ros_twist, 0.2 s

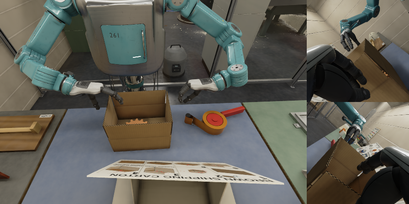R 418 -52 186, 4 42 -91, 9 90 42, 96, tips 15 -12 123, 21 102 125, 4 107 126. L 381 255 159, 6 -50 -86, -9 86 -51, 7, tips 15 -36 125, 21 -58 125, 4 -58 125. Base. Camera 839 125 616, -70 0 -71, 2 100 -2

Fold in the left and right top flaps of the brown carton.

right_twist: {linear: {x: -0.011, y: 0.120, z: 0.011}, angular: {x: 0.14, y: -0.02, z: -0.04}}
right_gripper: {position: 0.096}
right_thumb: {thumb_x: 0.000, thumb_y: 0.000, thumb_z: 0.000}
right_index: {index_x: 0.000, index_y: 0.000, index_z: 0.000}
right_middle: {middle_x: 0.000, middle_y: 0.000, middle_z: 0.000}
left_twist: {linear: {x: 0.007, y: -0.162, z: 0.006}, angular: {x: -0.42, y: -0.04, z: -0.03}}
left_gripper: {position: 0.008}
left_thumb: {thumb_x: 0.000, thumb_y: 0.000, thumb_z: 0.000}
left_index: {index_x: 0.000, index_y: 0.000, index_z: 0.000}
left_middle: {middle_x: 0.000, middle_y: 0.000, middle_z: 0.000}
cmd_vel: {linear: {x: 0.000, y: 0.000}, angular: {z: 0.00}}
